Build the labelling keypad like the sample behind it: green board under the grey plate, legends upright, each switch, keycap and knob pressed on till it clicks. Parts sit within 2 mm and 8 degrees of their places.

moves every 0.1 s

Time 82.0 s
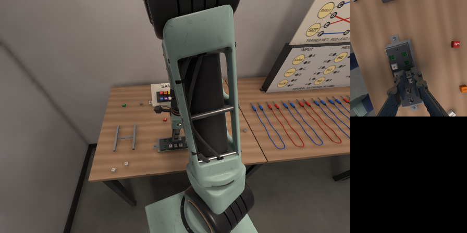C551 R500654346492600500489499599014e502509299

R500501500
R500503501499500500500
R499504501
R499505501
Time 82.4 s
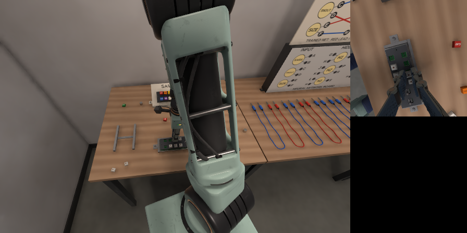C551 R500655346492600499489500599014e501510301

R500504500
R500504500
R500504500
R500504500
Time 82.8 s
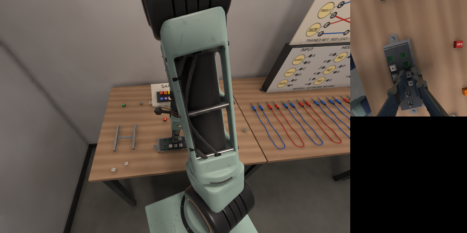C551 R500657346492600499489500599014e501511303

R500503500
hold
hold
R500500500500500500510
R500500500500500500505
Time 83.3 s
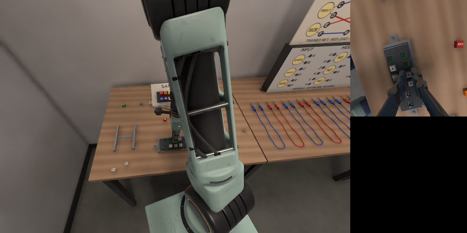C551 R500657346492600499489500599014e501511303

hold
hold
hold
R500497499501500498500
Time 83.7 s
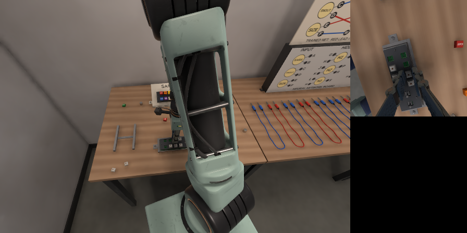C551 R500657346493600499489500599020e501511303

R499493499501500495500
R499492500501500495500
R499493501500500496500
R500496501500500497500
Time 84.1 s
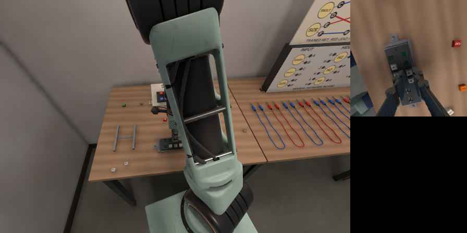C551 R499654346499600500489500599020e497510299

hold
hold
R500500500500500500480
hold
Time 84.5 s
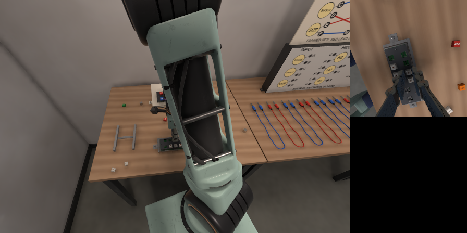C551 R499654346500600500489500599017e497510298

R500501500
hold
hold
hold
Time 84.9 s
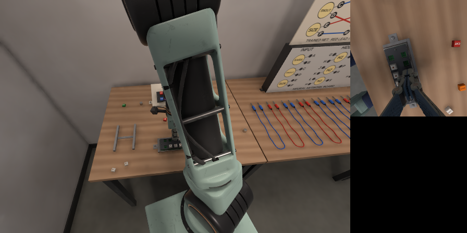C551 R499654346500600500489500599000e497510298

hold
R501502500
R501505500
R500506500
R500507500
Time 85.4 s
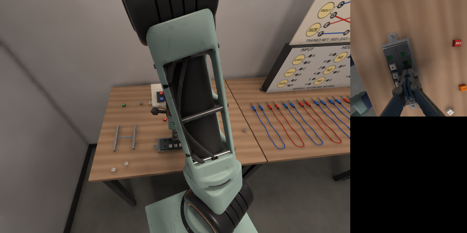C551 R499655347500600500489500599000e496511300

R500508500
R500509500
hold
hold
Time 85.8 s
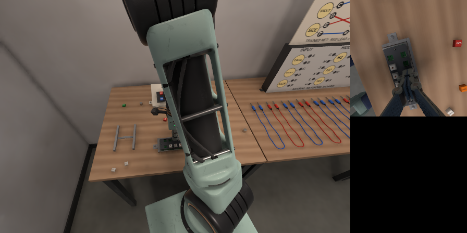C551 R499656347500600500489500599000e496511301

R500503500
R499497499
R494489496
R485482492500498500536e499491479
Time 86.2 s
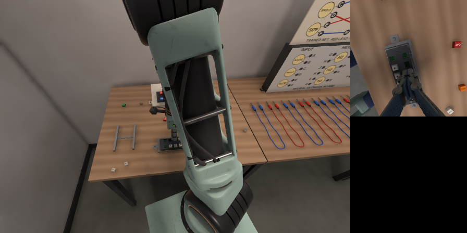C551 R497652345500600500489500599000e497510297

R468486484500496500500e494493476
R453495475500495500500e489497478
R442500469500494500500
R436500466500493500500
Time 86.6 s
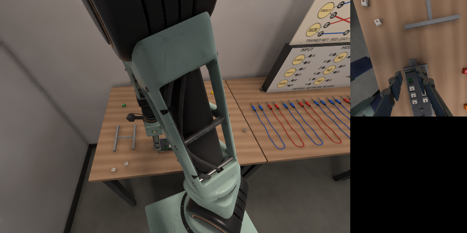C551 R476650334500600501481500598036e492508287

R436500467499493500500
R438501467499493501500
R448504472499494501500e478507486
R458508478500495501500
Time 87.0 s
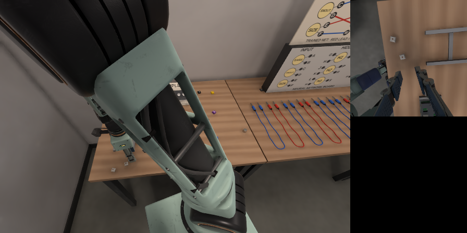C551 R450651321501600500471500596036e483510280

R472512485
R485514492499499501500
R494510498
R498506500
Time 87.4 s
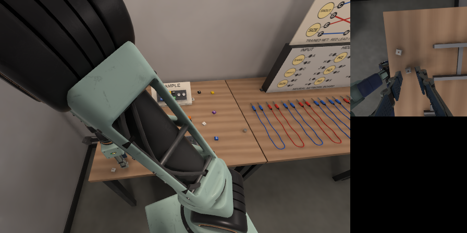C551 R444656318501600500469500595036e476514279

hold
hold
hold
R500503499
R499506499
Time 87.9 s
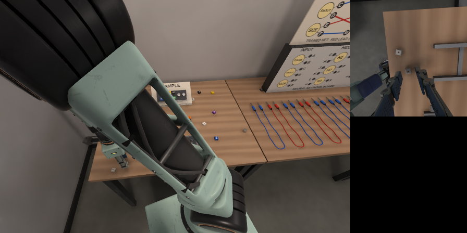C551 R444657318500600500469500595036e475514280

R499509500
R500509500
R501509500
R500507500501500500472
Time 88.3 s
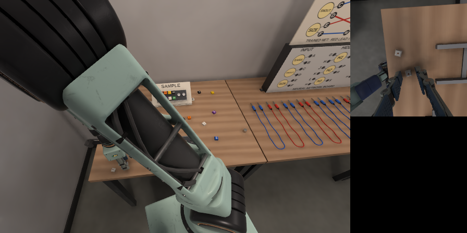C551 R444661318500600500469500595036e473516282

R500504500
hold
R500501500
hold
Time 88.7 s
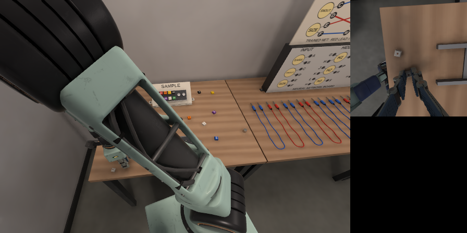C551 R444662318500600500470500595015e472517282

hold
hold
hold
R501496500
R503490501
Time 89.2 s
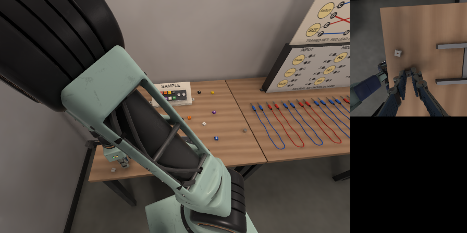C551 R444661318500600501470500595014e473516281

R513480506500502501500
R526474511499504500500
R543478519499506500500
R554487524500507499500
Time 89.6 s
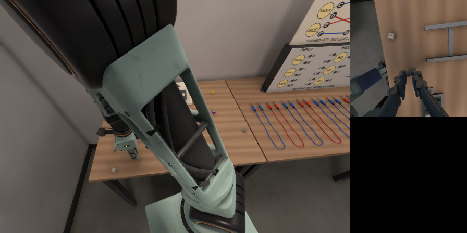C551 R459651324499600500476500597014e484510281

R559494526500508499500e524492509
R559499526500508499500e518496512
R551503523500507499500e512499514
R540505518500506499500e506501514
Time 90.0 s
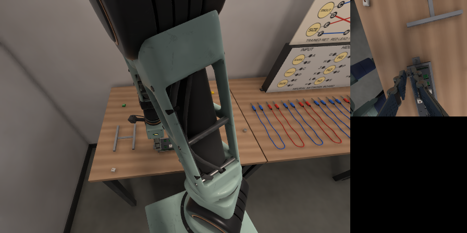C551 R482651334499600500487500599014e494507286

R526509512
R514512507501502499500
R506510503
R502505500
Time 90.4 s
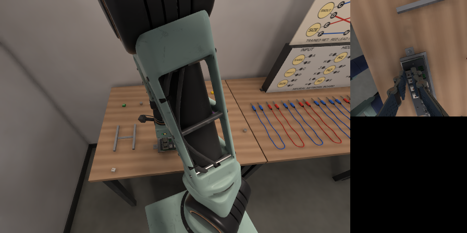C551 R488655337500600500490500599014e493509292

R500502500
hold
hold
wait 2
R499501500
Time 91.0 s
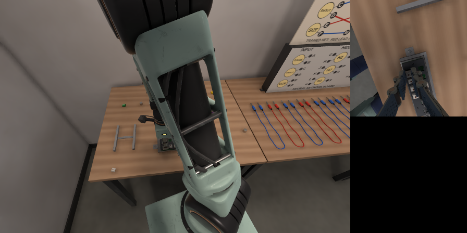C551 R488655337500600500490500599014e493509292

R499503500
R500504500
R500504500
R500504500
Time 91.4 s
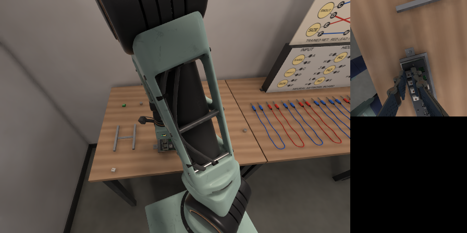C551 R488657337500600500490500599014e492510294

R500503501500501500500
hold
hold
R500500500500500500510
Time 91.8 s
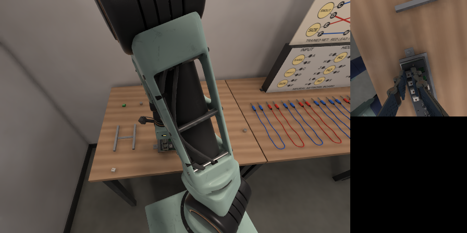C551 R488657337500600500491500600014e492510294

R500500500500500500505
hold
hold
R500500500
R500497500
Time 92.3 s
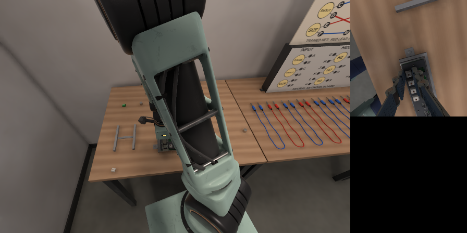C551 R488657337500600500491500600020e492510294

R500493500
R500491500
R500493500
R500496500
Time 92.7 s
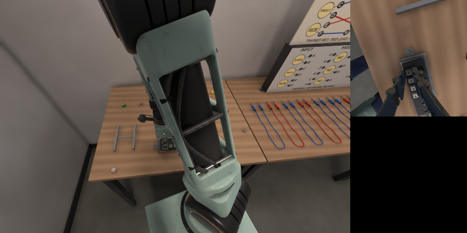C551 R488654337500600500491500600020e494509291

hold
hold
R500501500500500500480
hold
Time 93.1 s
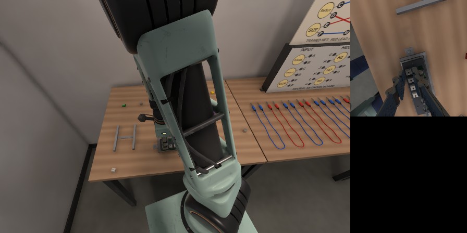C551 R488654337500600500491500600017e494508291

hold
hold
hold
hold
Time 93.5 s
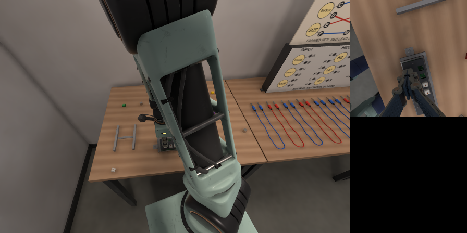C551 R488654337500600500491500600000e494508291

hold
R500502500
R500505500
R500506500
R500506500
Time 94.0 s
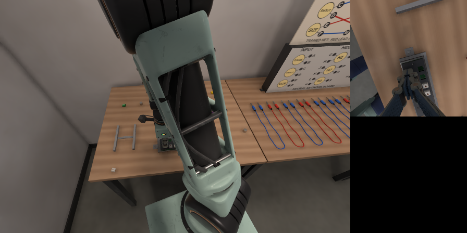C551 R488655337500600500491500600000e493509293

R500508500
R500509500
hold
hold
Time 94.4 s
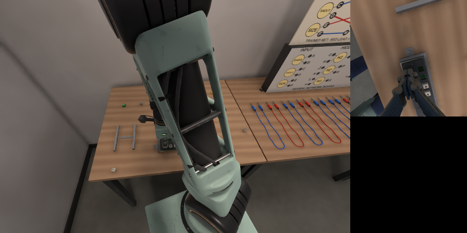C551 R488656337500600500491500600000e493509294

R500503500
R499497499
R493488497500501500500
R485482493500502500536
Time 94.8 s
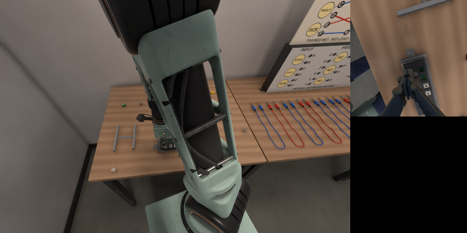C551 R486652336500600500492500600000e494508290

R468487486500504500500
R451495478499507500500e483501480
R440499473499508500500e474505479
R434500471500509500500
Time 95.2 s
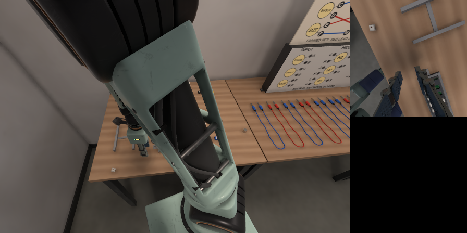C551 R463650326500600500502500600036e488508281

R434500470500509500500
R436501471500509501500
R446504476500507501500
R456508481499506501500
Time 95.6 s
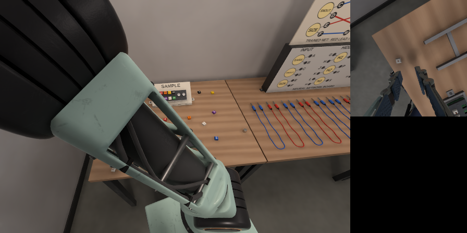C551 R437651315501600501514499599036e476513273

R471513487499504501500
R484514493500502501500e484510497
R493510497e491506499
R498505500e497503502
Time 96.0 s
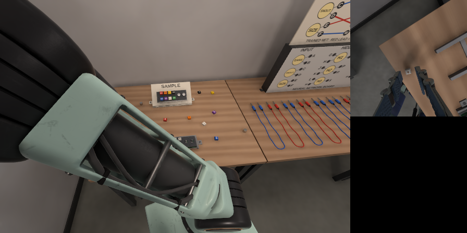C551 R431656312501600501517499598036e468518271

Re500501502
R501501501
hold
hold
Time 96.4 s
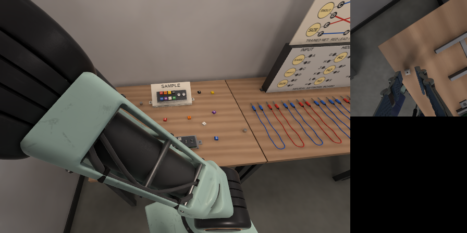C551 R431656312500600500517500598036e468518271

R500503499500501500500
R501506498
R501509498499502500500
R501510498
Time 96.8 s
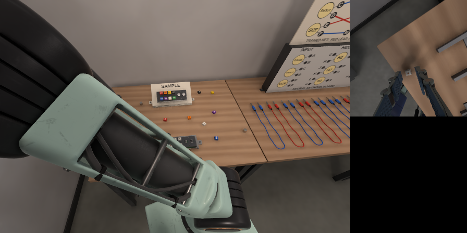C551 R431659311500600500520500598036e467519272

R500509499
R500507500500500500472
R500504500
R500502500
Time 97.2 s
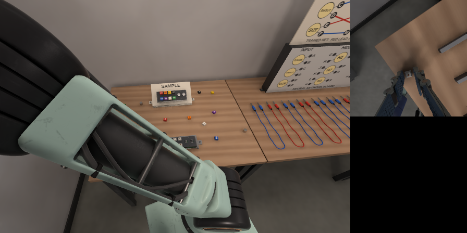C551 R431662311500600499520500598020e465520273

hold
hold
hold
hold
R501497500
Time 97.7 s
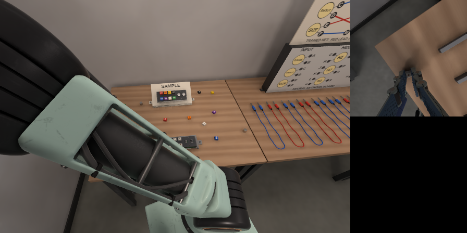C551 R431662311500600499520501598014e465520273

R503492501
R510482505500499500500
R520473511500497500500
R535473520500495500500
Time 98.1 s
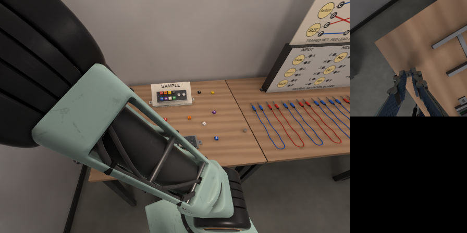C551 R436654314500600500518500598014e472515273

R547480527500494500500e531483510
R554489532500493500500
R557496533500492499500
R557500534500492499500
